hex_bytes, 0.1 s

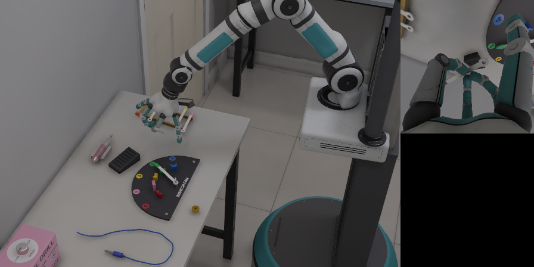R -160 1380 1644, -40 92 -3, -52 -26 -81, 8, tips 0 -12 133, 98 -31 141, 7 10 133, -7 10 133, -98 -31 141. Base. Camera 2300, 0 65 76, 100 0 0

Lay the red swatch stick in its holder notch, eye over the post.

8988BD7F080384F674FFF800800800800800800800800800800800800800800800800800800
